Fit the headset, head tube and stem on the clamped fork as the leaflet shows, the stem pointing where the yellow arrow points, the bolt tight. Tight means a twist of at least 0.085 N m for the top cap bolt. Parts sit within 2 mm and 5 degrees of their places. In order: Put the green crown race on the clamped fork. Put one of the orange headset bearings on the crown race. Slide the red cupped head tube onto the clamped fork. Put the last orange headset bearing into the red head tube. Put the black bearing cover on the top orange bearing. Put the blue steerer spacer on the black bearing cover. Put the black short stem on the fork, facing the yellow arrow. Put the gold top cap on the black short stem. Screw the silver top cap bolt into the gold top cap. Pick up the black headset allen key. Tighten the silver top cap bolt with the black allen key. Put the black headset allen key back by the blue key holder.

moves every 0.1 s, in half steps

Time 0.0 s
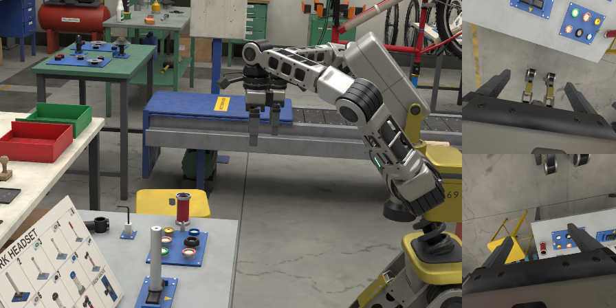C518 R540644763500600500500500400110e601593802 L520624671500600500500500600110e577587631

hold
R500496500 L500496500
R500486500e500486500 L500486500e500486500
R500470500e500470500 L500470500e500470500
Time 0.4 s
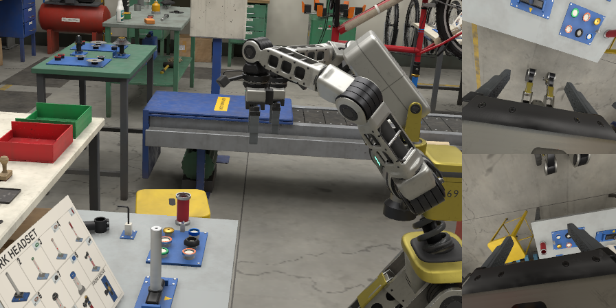C518 R540642763500600500500500400110e601592802 L520622671500600500500500600110e577586631

R500458500e500458500 L500458500e500458500
R500450500e500454498 L500448500e501456504
R500450500e500456498 L500448500e501456504
R500454500e500458500 L500456500e500458500
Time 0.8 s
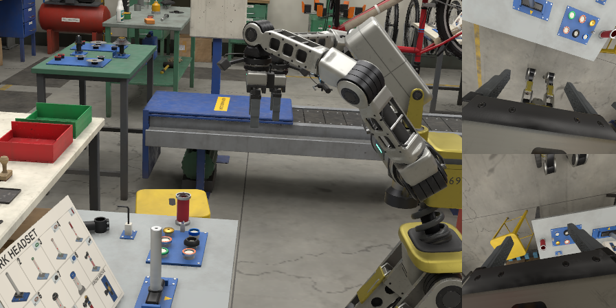C518 R540632763500600500500500400110e601583802 L520611671500600500500500600110e577577632

R500456500e500458500 L500458500e500458500
R500458500e500458500 L500458500e500458500
R500460500e500458500 L500458500e500458500
R500460500e500458500 L500458500e500458500
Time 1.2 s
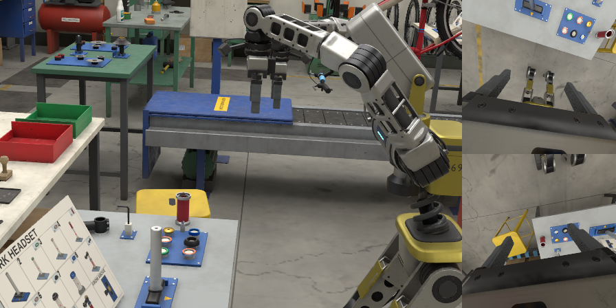C518 R540623763500600500500500400110e601574802 L520602671500600500500500600110e577568632

R500458500e500458500 L500460500e500458500
R500458500e500458500 L500460500e500458500
R500460500e500458500 L500460500e500458498
R500466500e500460502 L500466500e499458496
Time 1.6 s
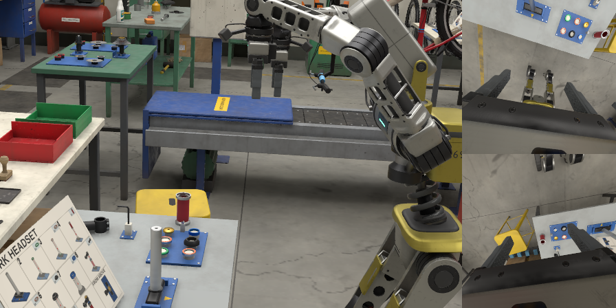C518 R540614763500600500500500400110e601565802 L520594671500600500500500600110e577559632

R500478500e498468502 L500478500e499466494
hold
hold
hold
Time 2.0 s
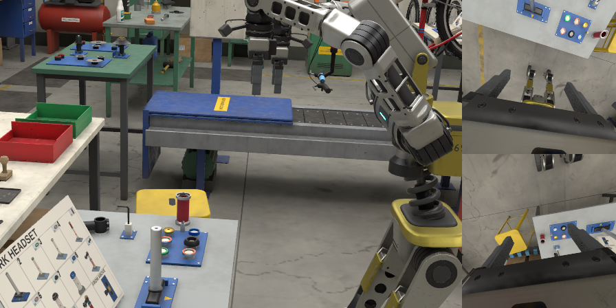C518 R540612763500600500500500400110e601561802 L520592671500600500500500600110e577555631

hold
hold
B500500506
B500500519
B500500530
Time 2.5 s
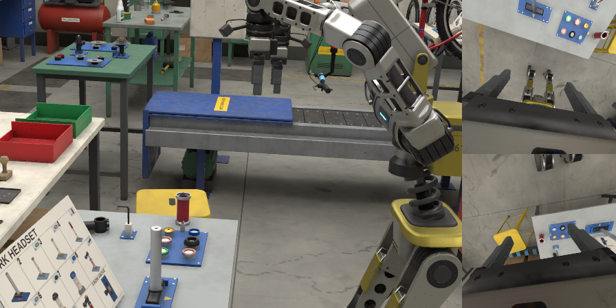C518 R539612761500600500502500400110e599561801 L521592669500600500498500600110e579555630

B500500528
B501500515
B508500503
B521500499
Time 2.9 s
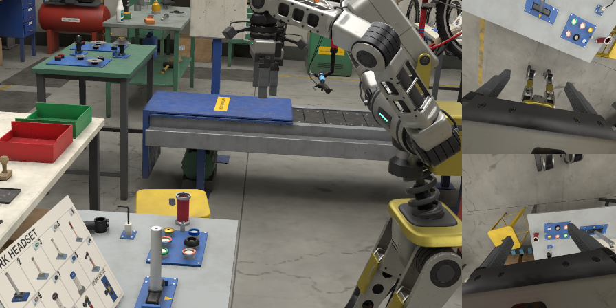C518 R535612756500600500507500400110e592561799 L522592663500600500493500600110e581555626

B535500499
L492504499 B548500500
B556500500
B560500500
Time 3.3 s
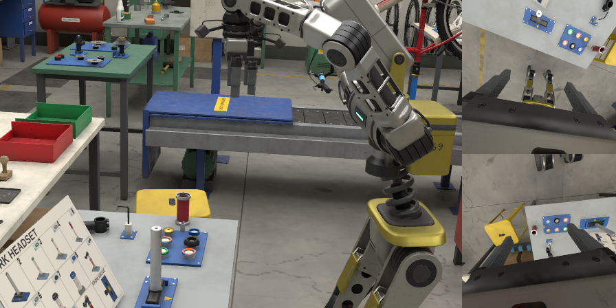C518 R516612755500600500507500400110e574561798 L503592662500600500493500600110e563555625

B559500500
B555500500
B547500500
B535500500
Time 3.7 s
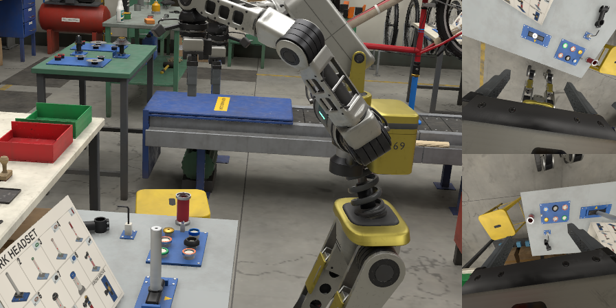C518 R492612753500600500507500400110e550561796 L479592660500600500493500600110e539555624

B520500501
B506500504
B499500515
B498500533
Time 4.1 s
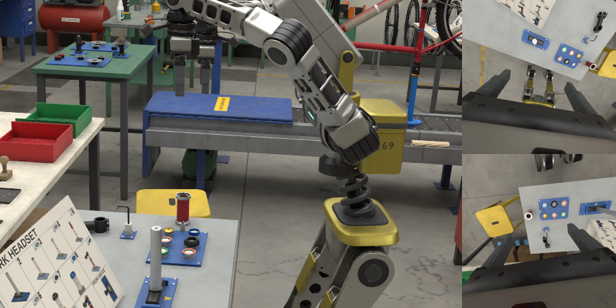C518 R486612751500600500509500400110e543561795 L475592658500600500491500600110e535555622

R498500496 L500500496 B500500550
B501500558
B501500556
B500500546
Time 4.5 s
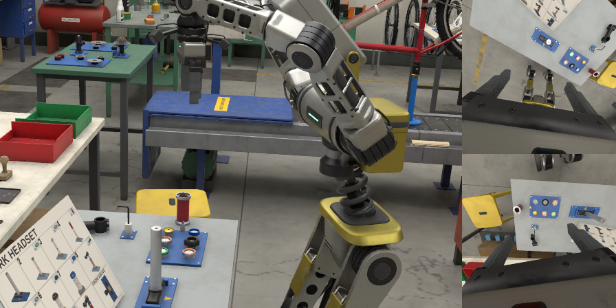C518 R478612734500600500524500403110e528561786 L482592640500600500476500597110e547555615

B500500529
hold
R499500504 L497500504
hold
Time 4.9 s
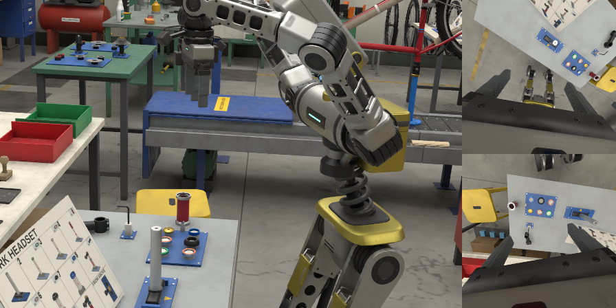C518 R477612728500600500529500404110e523561783 L485592635500600500471500596110e551555613

hold
hold
hold
hold
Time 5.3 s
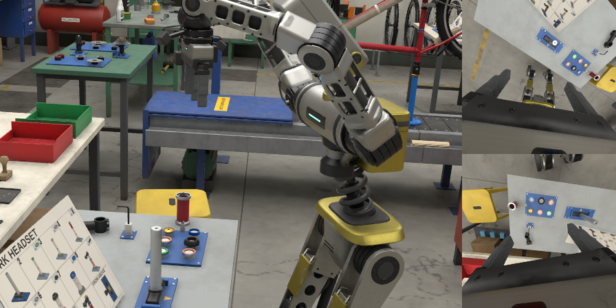C518 R477612729500600500529500404110e524561783 L485592635500600500471500596110e551555613

R500502500496504499500
R498504500490508500500e507504509
R498506498486510500500
R496508497480514499500e515506521
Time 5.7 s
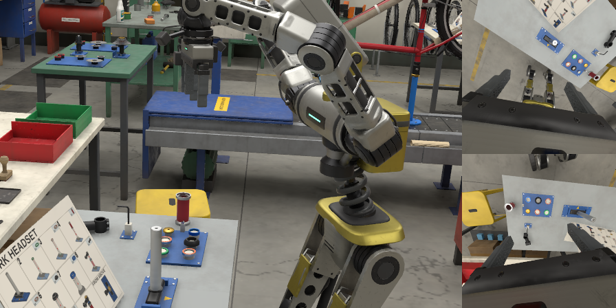C518 R476613729500600494525494403110e525562785 L485592635500600500471500596110e551555613

R495508495474520500500e518508525
R493508493468526499500e521514532
R491508491462530498500e523520536
R487506490458534497500e526524539
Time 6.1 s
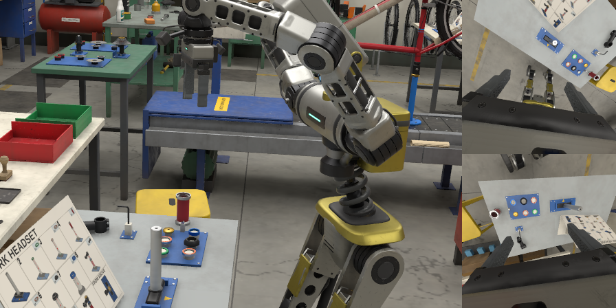C518 R475615727498596471507471404110e529565792 L485592635500600500471500596110e551555613

R484502487452536496500e528530541
R480498485446540493500e528536543
R474496486441546488500e527542545
R470492487437550486500e525548545
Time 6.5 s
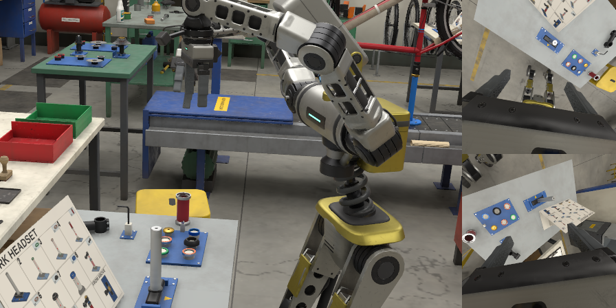C518 R471614724489578439478438425110e535572801 L485592635500600500471500596110e551555613

R463488490434552483500e524554542
R459486493432554479500e520560540
R454490499429554472500e514566537
R451494502428556468500e509570532
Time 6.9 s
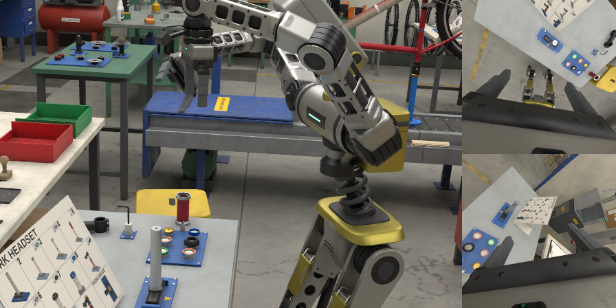C518 R462612722469544416445419478110e539585809 L485592635500600500471500596110e551555613

R450504506429556462500e506574527
R450518506430554456500
R453536505433552451500
R460554500438548443500
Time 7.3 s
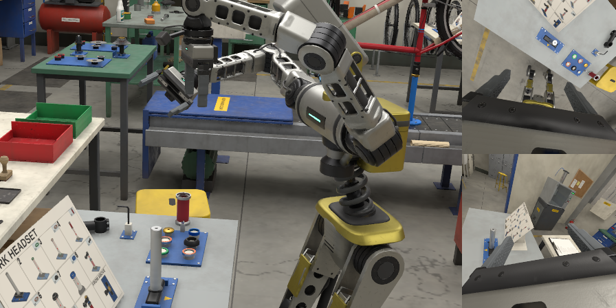C518 R452616724444514419426447542110e538601814 L485592635500600500471500596110e551555613

R471572489445544438500
R483588477452542435500
R499600467460538433500e461568488
R515610458468532432500e458560481
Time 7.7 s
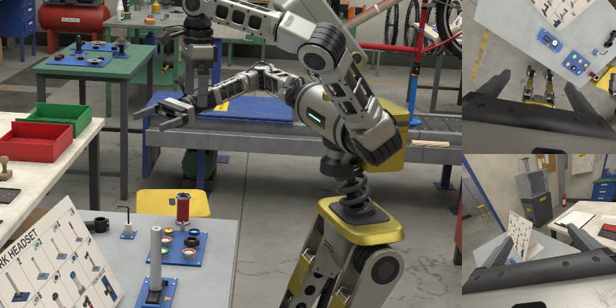C518 R448634719428518433433504574110e531616813 L485592635500600500471500596110e551555613

R528610452480528436500e452546474
R538608455493526442500e450540470
R540598464504524450500e449532465
R537586474513520459500e451528464
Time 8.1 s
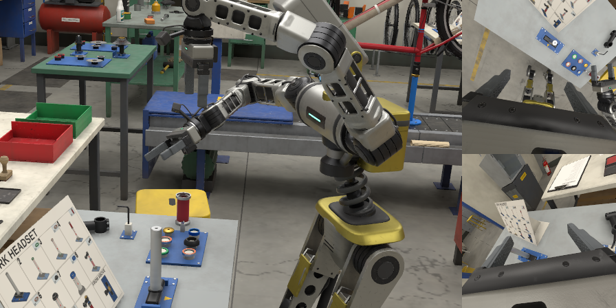C518 R455656710429544446458534584110e521625806 L485592635500600500471500596110e551555613

R527570482519518469500e450520461
R522556491522518477500e453516462
R514542498525516486500e459514465
R510534504526514492500e463510466
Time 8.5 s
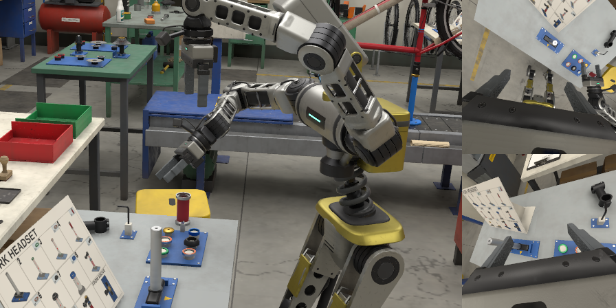C518 R460669707432564463475527593110e511629798 L485592635500600500471500596110e551555613

R505524509525514494500e465504466
R502516511523512498500e471502469
R501510508520510499500e474502472
R501506508518508501500e478500474
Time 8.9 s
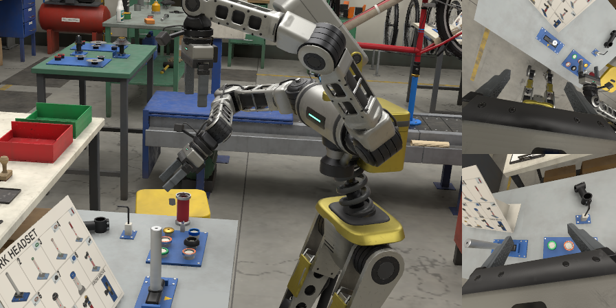C518 R461673709431570480483511598110e505629791 L485592635500600500471500596110e551555613

R499502508516508501500e481500479
R499500506514506502500e483498479
R499500504510504502500
R499500504506502501500
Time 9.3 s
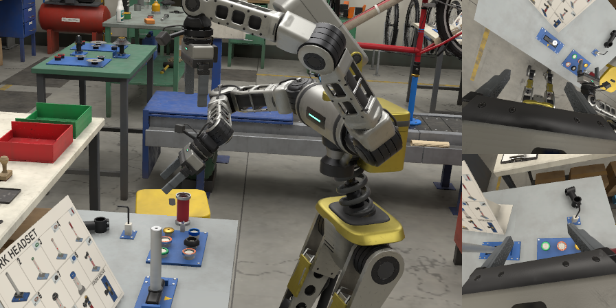C518 R461673710430571491488501599110e502629787 L485592635500600500471500596110e551555613

hold
hold
R500504500500500500492 L500502498
R500522498500500502500 L505516485
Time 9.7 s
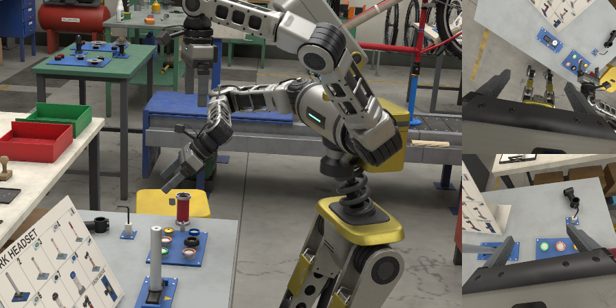C518 R461673711430571492488500599102e501629787 L485592635500600500471500596110e551555613

R500548498499500504484 L512534465
R499576496499500504500 L517554444
R497596495499500506484 L521566431e527528423
R497606495499502508500 L526574425e530536418
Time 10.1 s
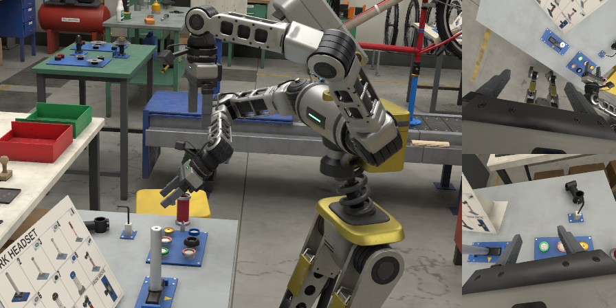C518 R460688710428568492488500599070e502636785 L488602624500600500471500596110e556558601

R499608494499500508489 L531576424e532544416
R499596496499500506500 L538574427e539546421
R498582498499500504500 L546574430e543556422
R498564498 L555572434
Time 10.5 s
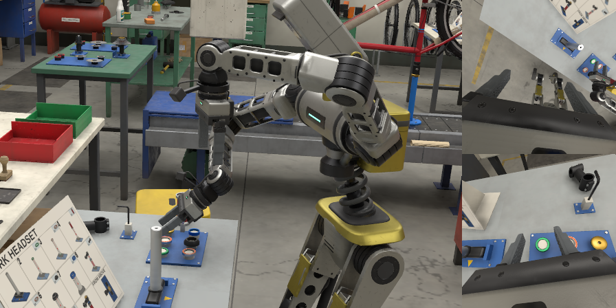C518 R459708709424565492489500599059e504646781 L496618609500600500471500596110e564568584

R500548498500500502500 L561570439e559558435
R500524500 L568566444e564562440
R502508502500500500497 L575564447
L581560452e579570452
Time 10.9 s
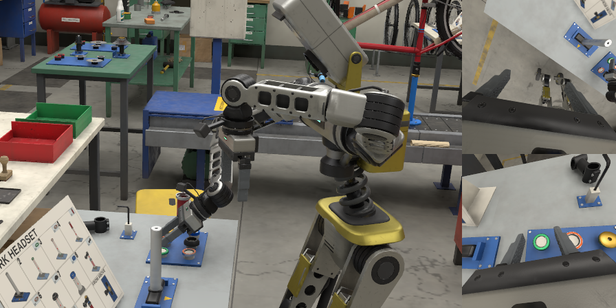C518 R459715709424564491489500599059e505649779 L511633596500600500471500596110e578581571

R502500500500500500497 L584558457e582582458
R500500500500500500497 L586558459e586580469
L587556461
L585554463
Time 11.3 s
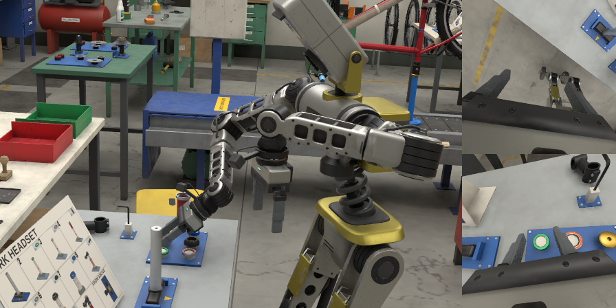C518 R460715709424564491489500599056e505649779 L529646588499600500471500596110e597599564

L579552464
L563542472
L546528481
L524514490
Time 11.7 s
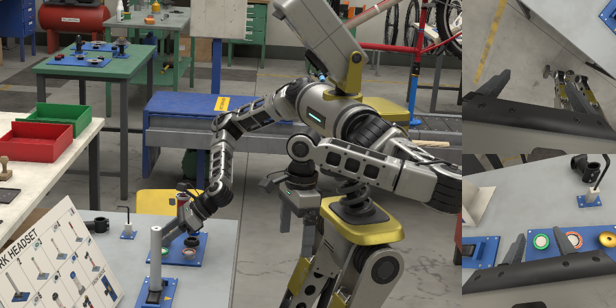C518 R460715709424564491489500599056e505649779 L543654582499600500471500596110e612614565

hold
hold
hold
R500518500
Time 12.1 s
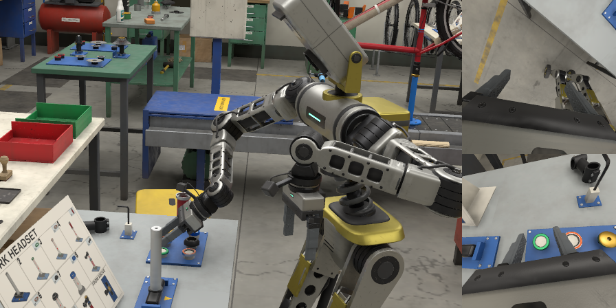C518 R460715709424564491489500599056e505649779 L544655581500600500471500596110e613615566

R498534498
R500542498
R500536500
R502522502
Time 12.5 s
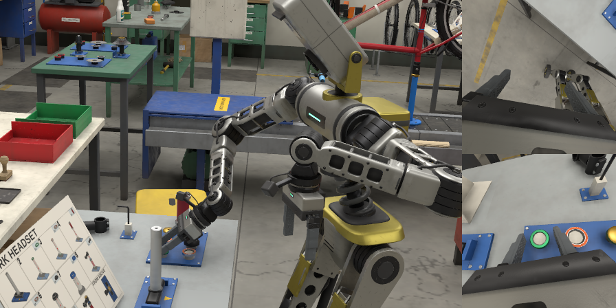C518 R459723709424564492489500599056e506652777 L544655581500600500471500596110e613615566

hold
hold
R500500500500500500460
R498500500500500500460
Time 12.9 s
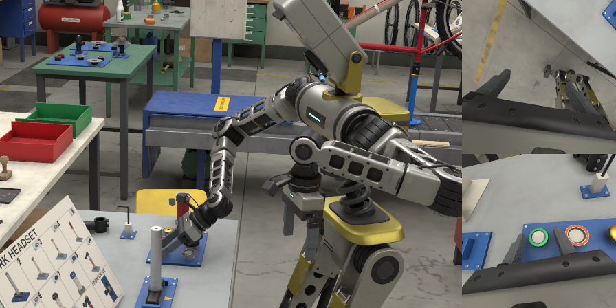C518 R460724709424564491489500599049e506653776 L544655581500600500471500596110e613615566

R498500500500500500460
R500500500500500500490
R500500500500500500490
R500500500500500500490
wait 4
R500484500
R498468498
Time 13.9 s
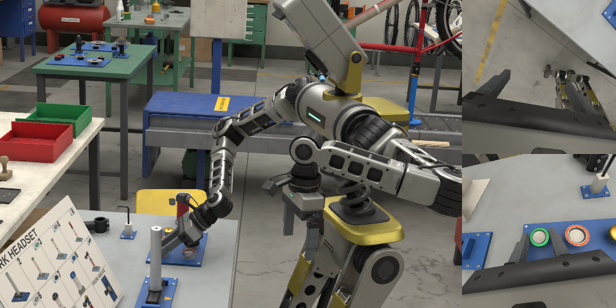C518 R460722709424564491489500599040e506652777 L544655581500600500471500596110e613615566

R499452484500498500500
R501444466
R500434447500496500500
R501426433500494500500e469484465
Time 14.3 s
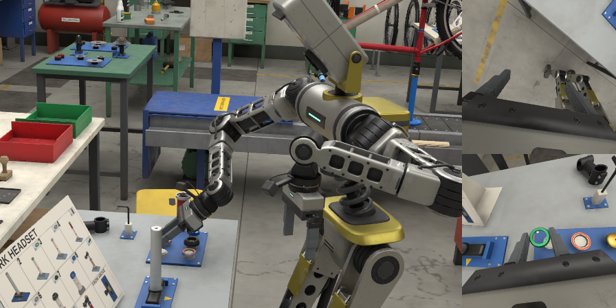C518 R460711702424564490487500599040e503649775 L544655581500600500471500596110e613615566

R502422427500494500500e465482456
R502422427500494500500
R501422429500494500500
R501422429500494500500
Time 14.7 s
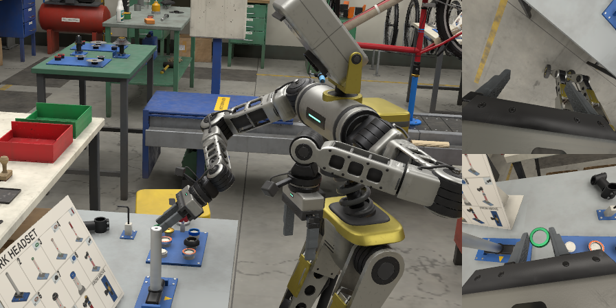C518 R460694687425564486482500598040e496646765 L544655581500600500471500596110e612615566

R502422427500494500500
R502422427500494500500
R502424427500494500500
R500428423500494500500
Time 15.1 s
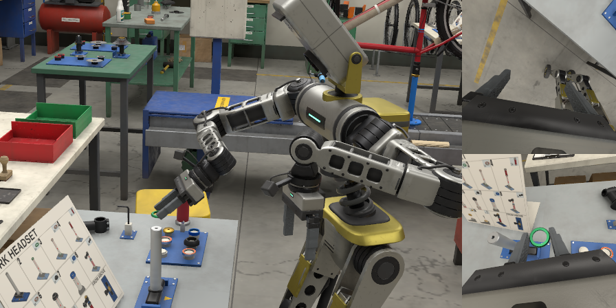C518 R460677671426565483478500598040e491641752 L544655581500600500471500596110e612615566

R502442415500492500500
R503462409500492500500
R503490417500494502500
R501514433498496502500
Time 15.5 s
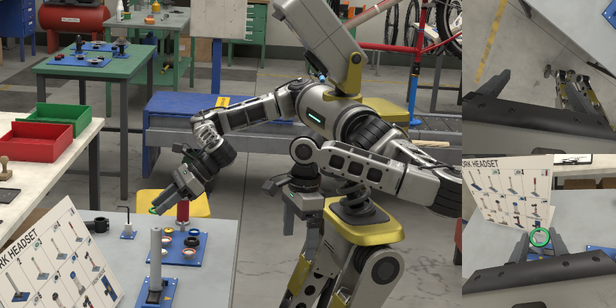C518 R461669653426565480473500596040e489637735 L544655581500600500471500596110e612615566

R500532462
R500536486
R500524498500498500500
hold
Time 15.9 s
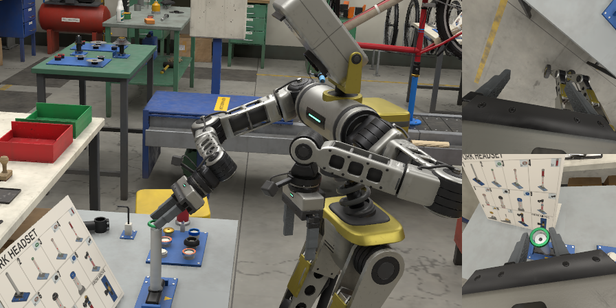C518 R461675648427564478472500596040e491640731 L544655581500600500471500596110e612615566

hold
hold
R502506500
R502514500
R502518500
